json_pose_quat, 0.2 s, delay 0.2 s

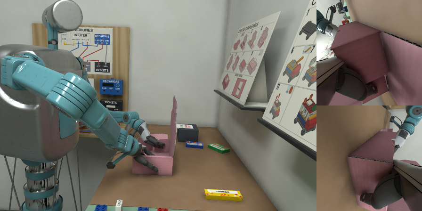R 513 -114 30, 74 -1 -67, 0 100 -1, 6, tips 14 35 124, 21 56 124, 4 56 124. L 533 116 41, 89 -1 -46, 0 100 -1, 0, tips 15 -40 124, 22 -52 126, 5 -52 125. Base. Camera 532 -1022 450, -2 98 -19, 100 3 4
{"right": {"position": [0.513, -0.114, 0.030], "rotation": [0.405, 0.000, 0.914, -0.005], "gripper": 0.006, "thumb": [0.014, 0.035, 0.124], "index": [0.021, 0.056, 0.124], "middle": [0.004, 0.056, 0.124]}, "left": {"position": [0.533, 0.116, 0.041], "rotation": [0.521, 0.000, 0.854, -0.004], "gripper": 0.000, "thumb": [0.015, -0.040, 0.124], "index": [0.022, -0.052, 0.126], "middle": [0.005, -0.052, 0.125]}, "base": [0.000, 0.000, 0.000]}

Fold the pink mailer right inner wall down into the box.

{"right": {"position": [0.515, -0.114, 0.028], "rotation": [0.416, -0.004, 0.909, 0.002], "gripper": 0.008, "thumb": [0.013, 0.034, 0.124], "index": [0.021, 0.058, 0.124], "middle": [0.004, 0.058, 0.124]}, "left": {"position": [0.533, 0.116, 0.031], "rotation": [0.535, 0.005, 0.845, -0.003], "thumb": [0.020, -0.071, 0.108], "index": [0.019, -0.031, 0.115], "middle": [0.005, -0.042, 0.119]}}
